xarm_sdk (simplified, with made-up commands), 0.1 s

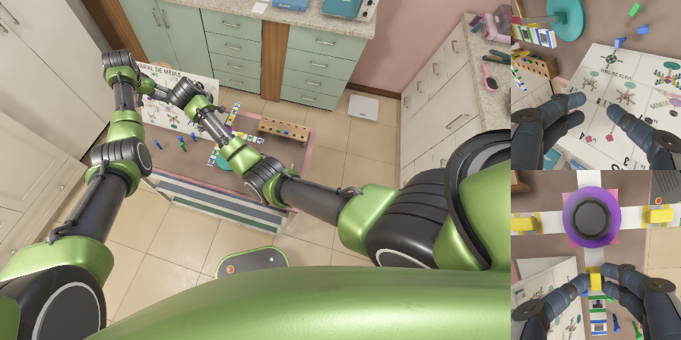R 658 49 250, -1 0 -100, -88 47 1, 11, tips 0 -15 145, 12 14 146, -12 13 147. L 796 191 277, 8 -55 -83, 49 74 -45, 23, tips 0 21 146, 12 -19 147, -12 -19 147. Base. Camera 97 -13 934, 43 -10 -90, -22 -98 0
right.set_servo_cartesian([658.1, 48.7, 250.3, 179.5, -0.2, -117.8])
right.set_gripper_position(75)
right.move_thumb(0.0, -14.7, 145.3)
right.move_index(11.5, 13.7, 146.5)
right.move_middle(-11.5, 13.3, 146.5)
left.set_servo_cartesian([796.3, 190.9, 277.3, -151.7, 19.2, 156.5])
left.set_gripper_position(154)
left.move_thumb(0.0, 20.7, 145.6)
left.move_index(11.5, -19.3, 147.1)
left.move_middle(-11.5, -19.4, 146.6)
base.move(0.0, 0.0, 0.0)

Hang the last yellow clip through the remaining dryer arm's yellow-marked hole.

right.set_servo_cartesian([663.4, 42.3, 270.0, 179.4, 0.2, -118.3])
right.set_gripper_position(95)
right.move_thumb(0.0, -18.2, 145.3)
right.move_index(11.5, 17.1, 146.5)
right.move_middle(-11.5, 17.2, 146.5)
left.set_servo_cartesian([796.4, 191.1, 277.1, -151.7, 19.2, 156.5])
left.set_gripper_position(155)
left.move_index(11.5, -18.7, 147.2)
left.move_middle(-11.5, -19.5, 146.6)
base.move(-0.1, -0.1, 0.0)
